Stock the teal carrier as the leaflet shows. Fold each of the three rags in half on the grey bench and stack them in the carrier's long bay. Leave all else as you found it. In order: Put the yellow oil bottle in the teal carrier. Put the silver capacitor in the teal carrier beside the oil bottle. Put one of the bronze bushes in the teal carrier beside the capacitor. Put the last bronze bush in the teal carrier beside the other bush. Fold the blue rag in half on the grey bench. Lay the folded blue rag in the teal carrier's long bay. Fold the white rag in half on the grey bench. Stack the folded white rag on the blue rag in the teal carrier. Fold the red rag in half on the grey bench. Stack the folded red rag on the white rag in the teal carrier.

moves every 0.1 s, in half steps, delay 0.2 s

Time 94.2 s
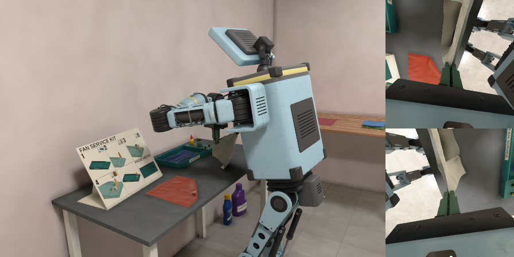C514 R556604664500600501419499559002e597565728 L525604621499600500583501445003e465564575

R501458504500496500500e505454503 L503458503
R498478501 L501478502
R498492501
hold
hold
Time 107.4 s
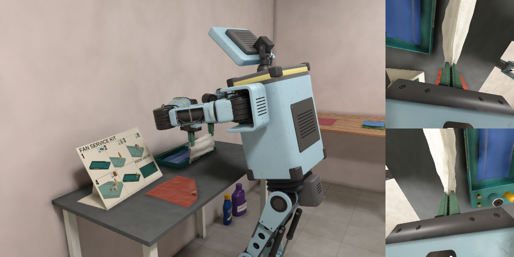C514 R521618695501600499417502556002e591566726 L492619654501600499583499444002e468566582

hold
hold
hold
hold
hold
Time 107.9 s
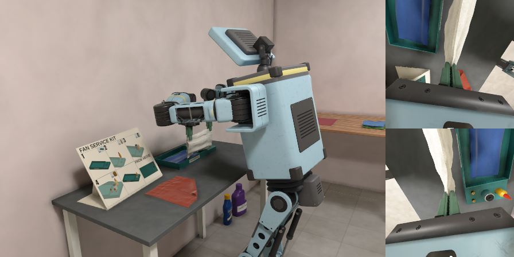C514 R519614697500600500417501556002e591565726 L490615655500600499582500443002e468565583

hold
hold
R498500504 L497502503
R479502522504500505500 L478502521504498505500
R456506541506500511500 L457504543508498509500
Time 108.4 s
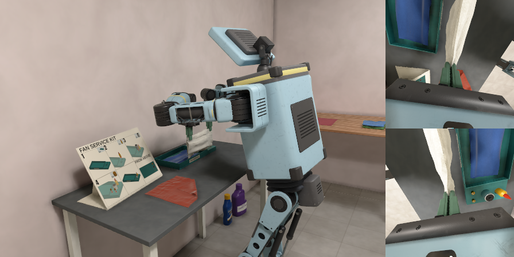C514 R519614697500600500417501556002e591565726 L490615656500600499582500443002e468565583

R434508562510498515500 L437506562510498515500
R426512571512498518500 L429512571512498518500
R442534558511500517500e484508490 L445534556511500514500
R462560536509500514500 L468560534509500511500
R473572524508498509500 L475572523509500511500
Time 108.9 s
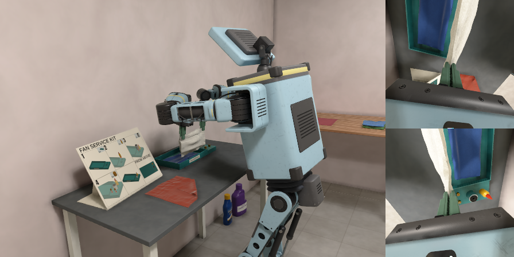C514 R505617711489599507418487555002e586566723 L476617669489599507583513445002e472566590

R472572520508498509500 L471572521507500512500e508530509
R461566525509500514500 L462566526507500512500e510524512
R453562531510500515500 L456560531509500514500e516526516
R450556533510500515500 L450556533511500514500e520526518
R450556533509500514500 L451556532510500512500e521528519
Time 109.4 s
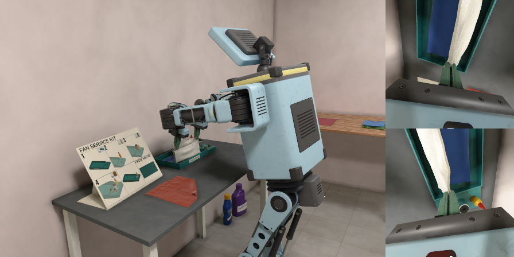C514 R494637719478596515420474553002e583575719 L466637677478597514581526447002e475573594

R453552531509500514500 L454552530507500512500e522528523
R458548527508500509500 L460548527506500511500e523526525
R467536522505500506500 L469536523505500506500e523518522
R474528516503500503511 L476528515503502503511
R486514509 L486516509
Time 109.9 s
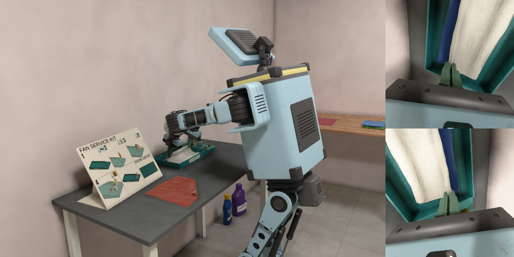C514 R482650727469593521423463552002e575582711 L454650685469593520578537449002e481580600

R494502502500500500524 L497504503500500500523
R498496501 L500496500
R500496500 L500494500
hold
hold
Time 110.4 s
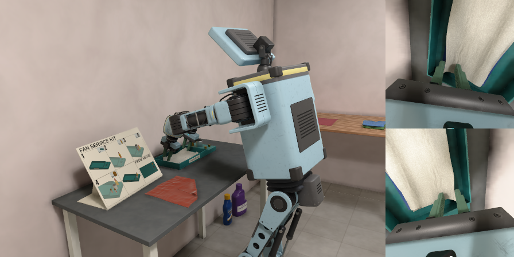C514 R480651728469593521423463551026e572582709 L453651686469593521577537449025e483581602

hold
R505476496 L505476496
R509450492 L509448492
R515428480 L512424480
R518428462499502498506 L514424463497504497508
